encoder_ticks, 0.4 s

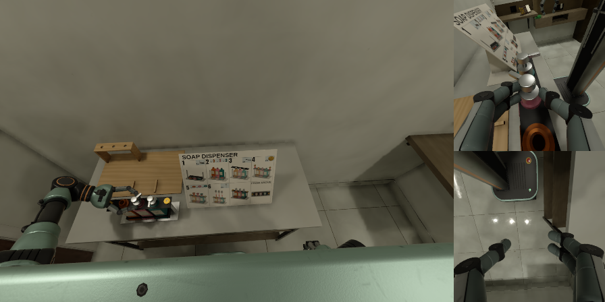R joints -58 31 134 17 -72 22, 129 -303 958, 0 0 -100, 100 0 0, 60, tips 0 -39 145, 12 38 146, -12 38 146. L joints 8 37 52 91 -100 -45, 374 360 974, -6 -86 -51, -97 17 -17, 22, tips 0 22 145, 12 -15 146, -12 -19 146. Torso joints 935. Base. Camera 122 -3 1685, 56 -3 -83, -5 -100 0
1388,2406,3570,2237,1224,2301,60,0,-39,145,12,38,146,-12,38,146,2136,2468,2643,3081,912,1537,22,0,22,145,12,-15,146,-12,-19,146,935,0,0,2048

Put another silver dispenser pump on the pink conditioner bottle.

1388,2406,3570,2237,1223,2301,60,0,-39,145,12,39,147,-12,39,147,2137,2467,2639,3078,912,1534,26,0,25,146,12,-18,146,-12,-21,146,935,0,0,2048
